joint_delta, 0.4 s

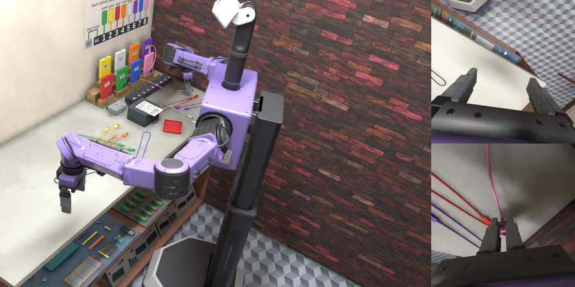R joints 85 19 -65 77 -121 70 -133, 287 -691 42, -18 -9 -98, 37 -93 2, 15. L joints 148 76 24 108 -53 -93 51, 450 420 200, 0 0 -100, 0 100 0, 94. Torso joints 823. Base. Camera 31 1331 1215, 2 -80 -59, -97 -15 18

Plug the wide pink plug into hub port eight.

R564405444627747378637485 L500500501502500498502500 B500500500
